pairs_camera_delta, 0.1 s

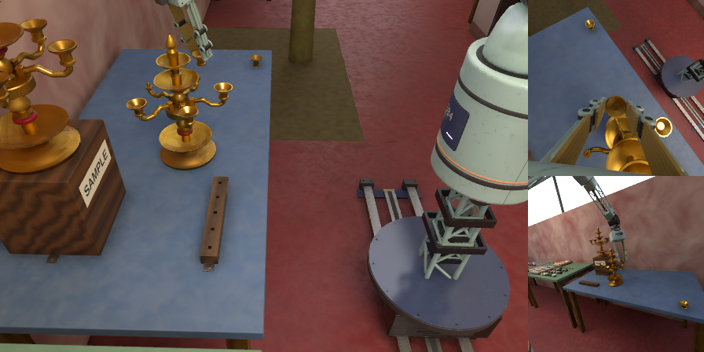R -187 -365 1162, 19 59 79, 72 46 -52, 49. Base. Camera 784, 0 -74 -67

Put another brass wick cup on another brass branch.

position x=-13 y=+16 z=-3 rotation rx=-0.1 ry=-0.3 rz=+0.3 grip=-10
